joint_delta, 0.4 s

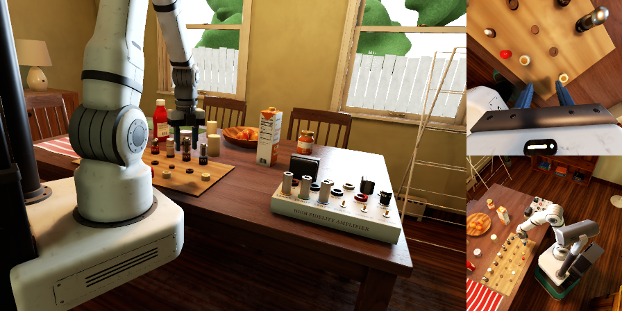R joints -34 13 134 -1 34 138, 359 198 128, 0 -1 -100, 97 -23 0, 46. Torso joints 437. Base. Camera -117 -536 400, 65 69 -32, 74 -67 6

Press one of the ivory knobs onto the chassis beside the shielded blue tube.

R343531467502502544500 B500500500
